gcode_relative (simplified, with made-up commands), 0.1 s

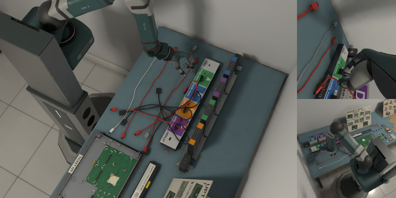R 265 -481 88, -28 -56 -78, 91 -41 -4, 13, tips 15 27 124, 15 67 125, 6 44 74. Base. Camera -477 -795 1431, 36 27 -89, 48 -87 -7

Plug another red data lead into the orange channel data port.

G91 G1 X-1.3 Y-1.0 Z-1.7 A-0.3 B0.5 C-0.4 S12.6
